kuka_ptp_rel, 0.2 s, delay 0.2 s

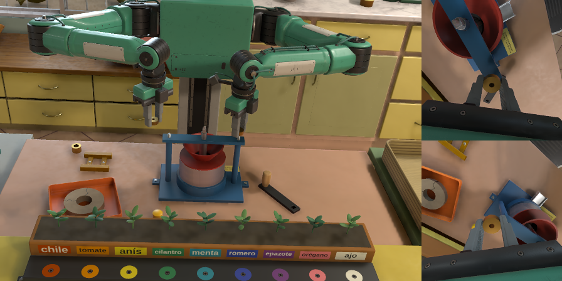R joints 100 38 -89 103 -81 96 -160, 567 -155 1011, 0 0 -100, -71 70 0, 29. L joints 99 30 -90 100 98 -93 124, 571 97 989, 0 1 -100, -81 59 0, 28. Torso joints 564. Base. Camera 1823 -74 1791, -83 6 -56, 3 100 6

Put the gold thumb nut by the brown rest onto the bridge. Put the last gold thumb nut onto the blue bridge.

R: PTP_REL {A1 -0.71, A2 -0.64, A3 -0.85, A4 0.42, A5 -1.22, A6 -1.20, A7 -0.24}
R: GRIP(19.1)
L: GRIP(0.5)
